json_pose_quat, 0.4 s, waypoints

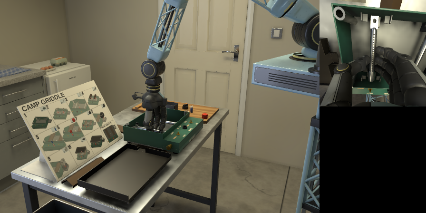R 549 395 68, 2 0 -100, 37 -93 1, 10, tips 0 -18 175, 30 15 178, 0 15 178, -30 15 178. Base. Camera -404 1228 611, 70 -64 -33, -68 -74 -1
{"arm": {"position": [0.549, 0.395, 0.068], "rotation": [0.001, 0.982, 0.188, 0.011], "gripper": 0.010, "thumb": [0.000, -0.018, 0.175], "index": [0.030, 0.015, 0.178], "middle": [0.000, 0.015, 0.178], "ring": [-0.030, 0.015, 0.178]}, "base": [0.000, 0.000, 0.000]}

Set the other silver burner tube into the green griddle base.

{"arm": {"position": [0.548, 0.395, 0.055], "rotation": [0.000, 0.982, 0.187, 0.012], "gripper": 0.000, "thumb": [0.000, -0.006, 0.171], "index": [0.030, 0.009, 0.175], "middle": [0.000, 0.009, 0.175], "ring": [-0.030, 0.008, 0.175]}}
